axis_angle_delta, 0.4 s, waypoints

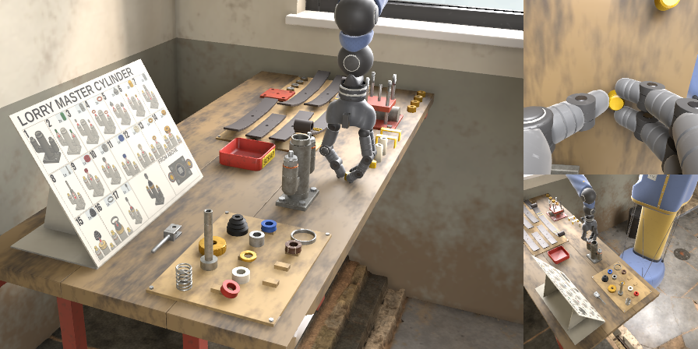R 610 -281 17, 0 -2 -100, -94 34 0, 4, tips 0 -13 176, 15 14 178, -15 15 178. Base. Camera 775 1106 629, 2 -91 -41, -100 -3 2

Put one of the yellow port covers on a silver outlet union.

position: 1.2 1.4 13.0; rotation: 0.02 0.83 -0.56 0.9; gripper: 0.0; thumb: 0.0 0.3 -0.1; index: 0.0 -0.3 -0.1; middle: 0.0 -0.4 -0.1
base: 0.0 0.0 0.0
